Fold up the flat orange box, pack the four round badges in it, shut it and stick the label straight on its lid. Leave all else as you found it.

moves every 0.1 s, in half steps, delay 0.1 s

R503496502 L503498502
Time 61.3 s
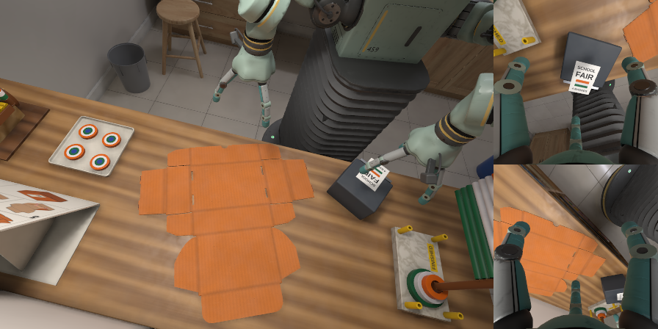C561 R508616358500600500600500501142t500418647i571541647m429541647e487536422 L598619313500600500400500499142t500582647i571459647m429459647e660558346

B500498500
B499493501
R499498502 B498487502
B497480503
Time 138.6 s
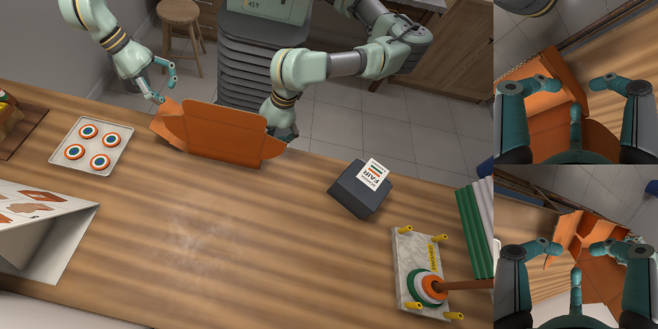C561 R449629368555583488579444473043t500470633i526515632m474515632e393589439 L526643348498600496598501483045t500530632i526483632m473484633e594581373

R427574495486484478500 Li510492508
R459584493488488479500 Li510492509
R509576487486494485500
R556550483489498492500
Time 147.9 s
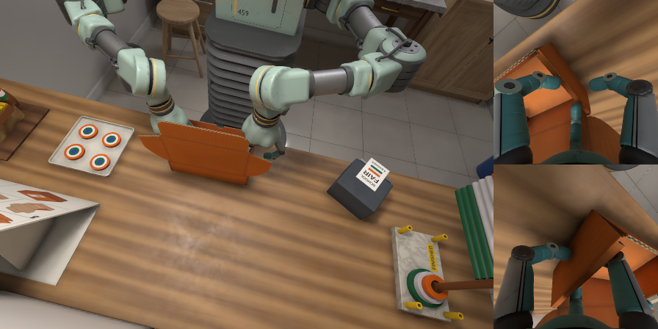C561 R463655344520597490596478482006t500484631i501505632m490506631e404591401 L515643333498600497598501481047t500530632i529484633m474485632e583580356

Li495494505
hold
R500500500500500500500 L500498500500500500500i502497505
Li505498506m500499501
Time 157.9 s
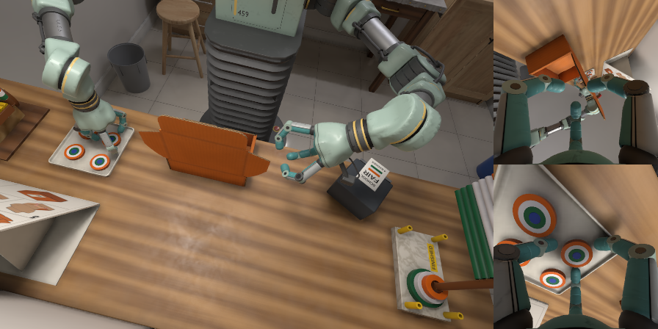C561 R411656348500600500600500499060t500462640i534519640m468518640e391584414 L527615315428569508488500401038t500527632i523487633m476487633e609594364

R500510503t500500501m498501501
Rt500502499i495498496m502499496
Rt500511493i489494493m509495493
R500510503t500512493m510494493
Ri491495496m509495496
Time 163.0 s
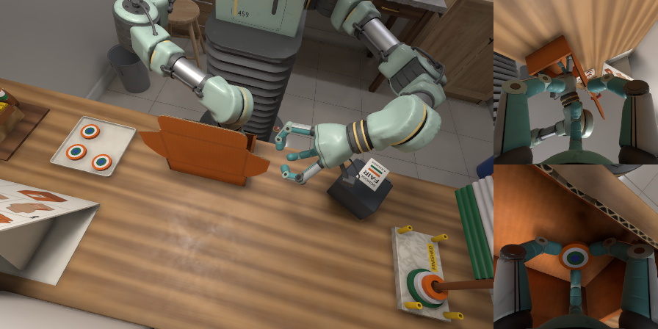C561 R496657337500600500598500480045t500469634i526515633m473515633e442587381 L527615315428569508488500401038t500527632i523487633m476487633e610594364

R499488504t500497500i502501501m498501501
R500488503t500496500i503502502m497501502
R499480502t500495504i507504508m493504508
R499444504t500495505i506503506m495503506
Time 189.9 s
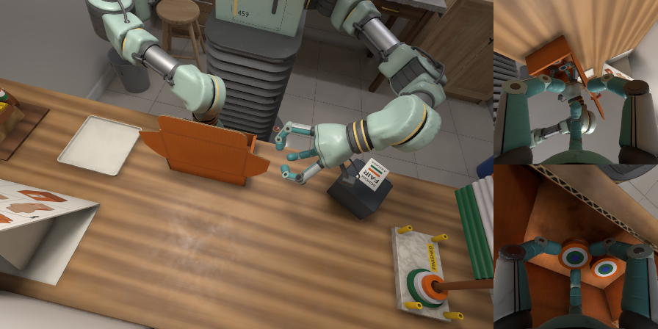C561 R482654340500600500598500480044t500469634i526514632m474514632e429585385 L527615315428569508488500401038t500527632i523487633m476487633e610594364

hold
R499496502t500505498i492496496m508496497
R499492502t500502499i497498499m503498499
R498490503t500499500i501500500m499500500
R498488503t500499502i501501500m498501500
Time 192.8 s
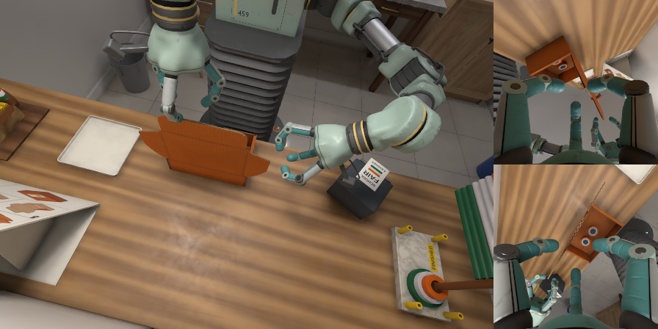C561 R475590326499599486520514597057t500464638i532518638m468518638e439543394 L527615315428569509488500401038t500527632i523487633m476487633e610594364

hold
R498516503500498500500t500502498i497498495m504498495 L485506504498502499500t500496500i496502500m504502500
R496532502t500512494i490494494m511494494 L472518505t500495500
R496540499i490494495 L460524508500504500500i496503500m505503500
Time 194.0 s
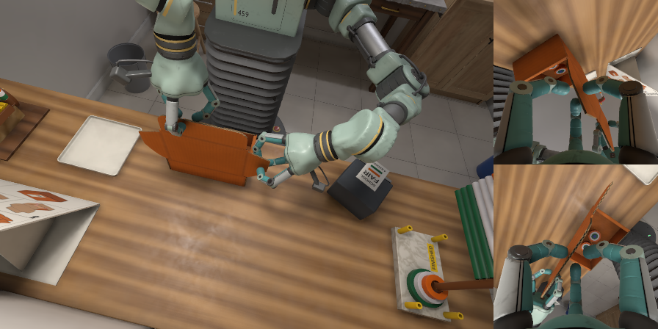C561 R474600324499599486520514597024t500480632i517510632m483510632e437549392 L515625316429570511485500401024t500520632i517490632m483490632e602599362

Rt500500501i501500501m499501501
hold
Rm498501501
hold
hold
L498496503
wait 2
Rt500506499i496498500m504497500 Lt500495500i496502500m504502500
hold
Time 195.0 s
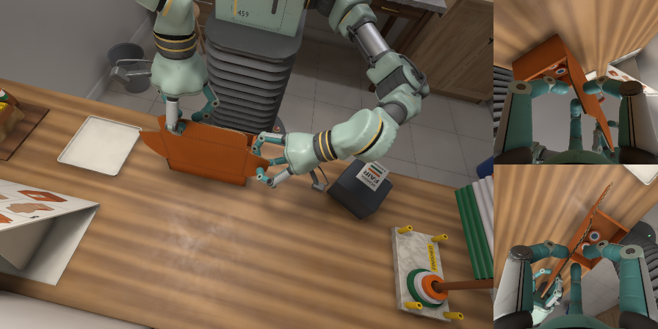C561 R474600324499599486520514597024t500480633i518510632m483510633e436549392 L515624316429570510485500401025t500520633i518490632m482490632e602599362

Ri496498500m504497500 Lt500495500i496502500m504502500
Rt500504500i496498500m505498500 Lt500496500i496502500m504502500
Ri496498500m505498500 Lt500496500i496502500m504502500
Rt500504500i496498500m505498500 Lt500496500i496502500m504502500
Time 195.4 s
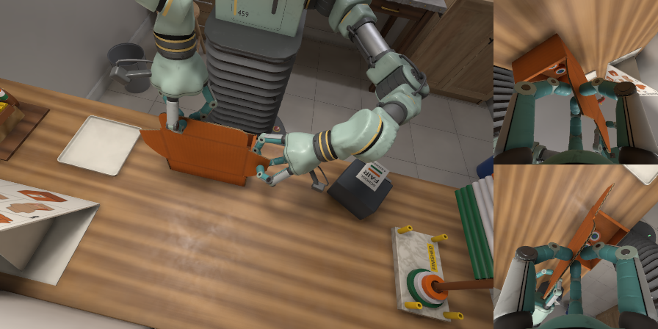C561 R474600324499599486520514597012t500487632i513508633m488507633e437549392 L515624316429570510485500401013t500514633i513492632m487492632e602599362

Rt500504500i496497500m505497500 Lt500496500i496503500m504503500
Rt500499500i496497500m505497500 Lt500495500i496503500m504503500
Rt500499500i496497500m505496499 Lt500501500i496503500m504503500
R499498502i495497500 Li501500500m505503500
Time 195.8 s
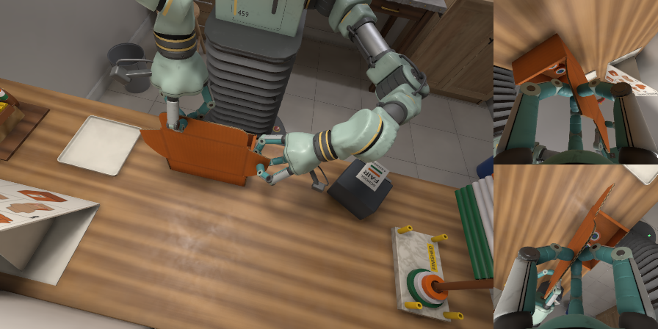C561 R474600324499599486520514597005t500488633i509505633m493505634e437549392 L515624316429569510485500401005t500510634i509495633m491494633e602599362

Ri497498499m501498498 Li501500499m505503499
Rt500504497i496498496m505497496 Lt500496498i497502498m502502498
Rt500508495i492496492m509495492 Lt500493496i492505495m505504494
Rt500510494i490494490m512493490 Lt500490494i489506492m509506491
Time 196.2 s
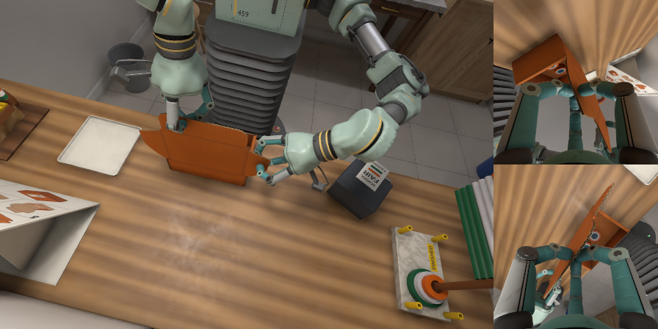C561 R474600324499599486520514597003t500487633i507504633m494504633e437549392 L515624316429570510485500401003t500512633i508495632m494495633e602599362

Li489506492
Ri490494492
hold
hold
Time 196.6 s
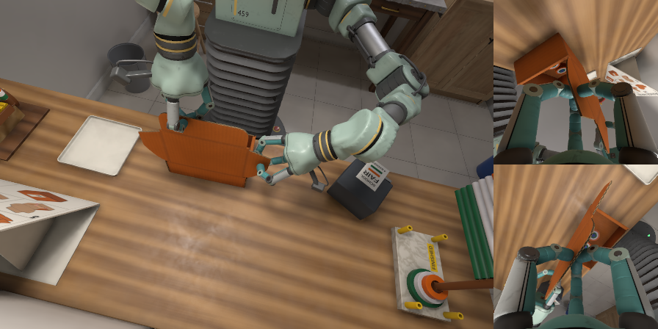C561 R474600324499599486520514597001t500489632i506504632m495504633e437549392 L515624316429570511485500401001t500510632i506495632m494495632e602599362

R499498509483502507500
R500500517465502515500
R501502526451504521500
R502504531445504522500
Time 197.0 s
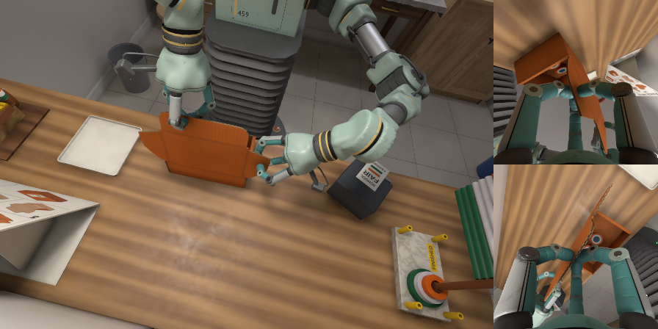C561 R474601325491595470519531593001t500488633i506504632m495505633e431547396 L515624316429569511485500401001t500510632i506495632m494495632e602599362

R506510533445506522500 Lm509507492
R507516535446506521500
R506526533449506520500
R505534531450508519500
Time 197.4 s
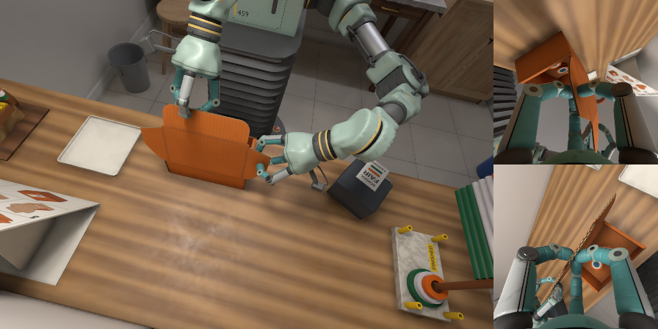C561 R475602330479580443516560578002t500487633i506504632m495504632e428544399 L515625316429570510485500401001t500510633i506495632m494495632e602599362

R503542527451508517500
R501550520454510516500
R499552509458508514500
R498550503462508512500e584506469
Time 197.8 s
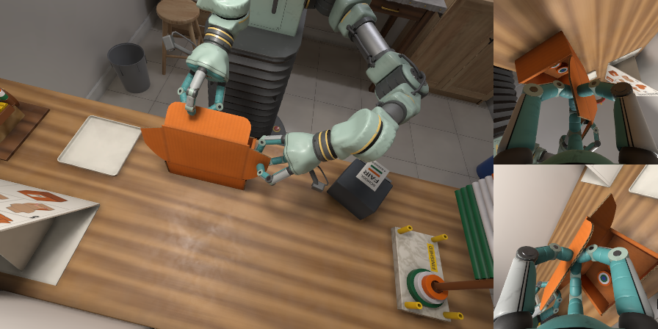C561 R476608334467552421511585552001t500488632i506503631m495503632e436542396 L515625316429570510485500401001t500510633i506495632m494495632e602599361

R498546499467508511500e608488479
R496542495473508510500e629476488
R495536487483506507500i491492491e606488492
R493530483492504504500t500510496e567502491
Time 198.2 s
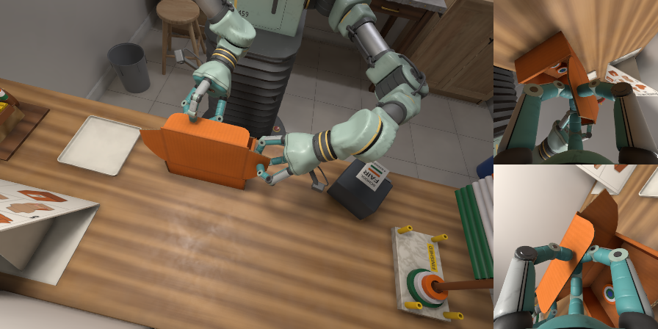C561 R475613333462535414508593535003t500486631i506506633m495505634e451539394 L515625316429570510485500401001t500510633i506495632m494495632e602599361

R493522485e531512490
Rt500509498i493492492m509492491
R495510497503502502500t500506500i496494495m505494494 Lt500491494
hold
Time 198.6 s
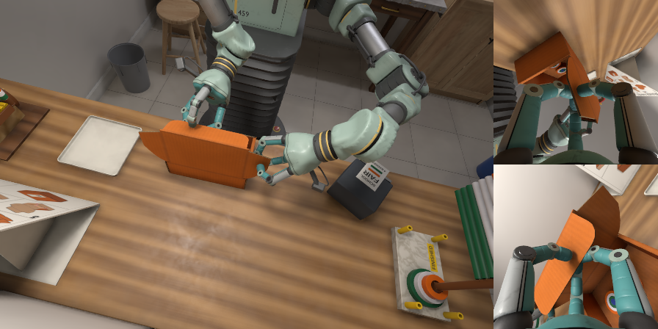C561 R475615331462532413507595532005t500486630i506507634m495506634e460538394 L515624316429570510486500401001t500510633i506495632m494496632e602599361

hold
hold
R499500509510500500500i496495495m505495494
R500490517517500497500t500502501i501497496m500497496
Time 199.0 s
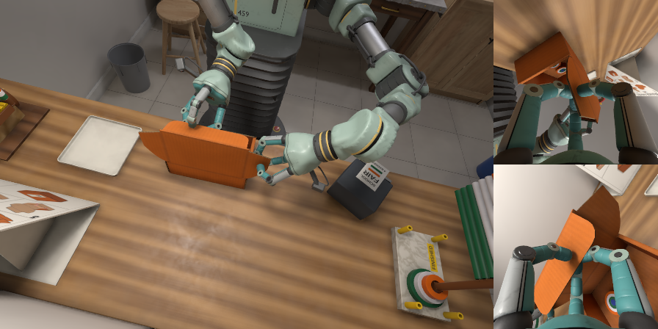C561 R475615331462532413507595532006t500485630i506508634m494506635e460538394 L515624316429569510486500401001t500510633i505495632m494496632e602599361

R501476520525498496500t500496502i508502498m492502498
R504462522529496494500t500491502i514505498m486506498
R508446533t500491502i514505499m486507499
R511436547513498495500t500493500i509503500m491505500
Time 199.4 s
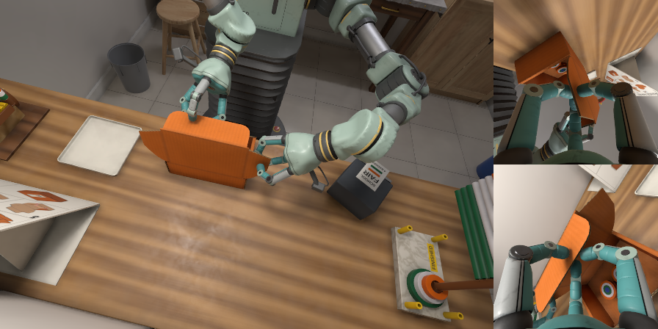C561 R476611334465545418509589545022t500479633i515510632m485509632e453534398 L515624316429569511485500401001t500510633i506495632m494495632e602599362

R493436549514492488500t500497500
R464442541522484476500t500500499i501500501
R429462524530476468500t500501500e308512577
R409480511535470461500e295546585
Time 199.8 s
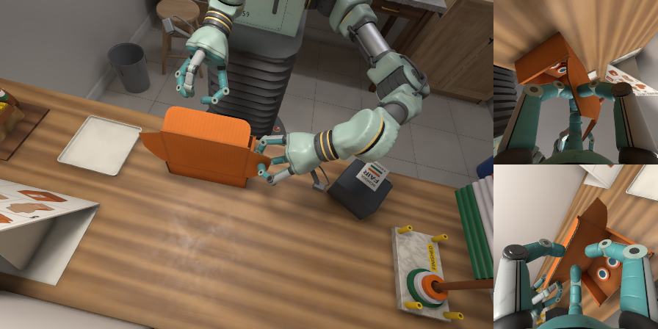C561 R472600342478560423515580558033t500475632i521512633m479512632e430527412 L515624316429569510485500401001t500510633i506495632m494495632e602599361

R401490501537468458500t500501500
R404492498538468456500
R409496494537468455500
R415502489538470453500
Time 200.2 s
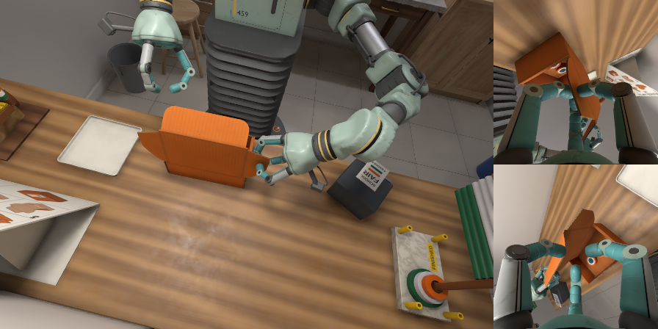C561 R457600343507577436520562576032t500476632i521512633m479512632e405536424 L514624316429570510485500401001t500510633i506495632m494495632e602599361

R428514481537474451500
R441528473539480449500
R458544466539484449500
R471554458539488449500
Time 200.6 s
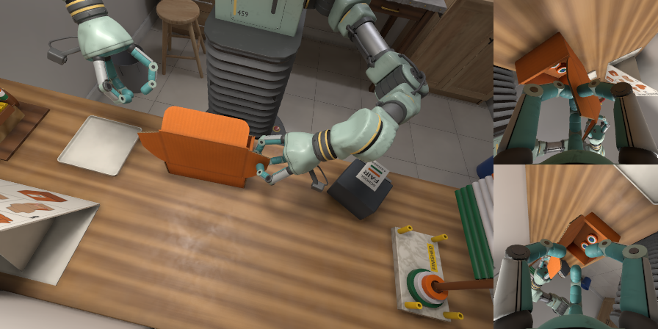C561 R444604339540582459523534591032t500476632i521512633m479512632e391553428 L514624316429570510485500401001t500510633i505495632m494495632e602599362

R480560452537492448500
R485560452536496449500
R490540469524498466500
R498516486
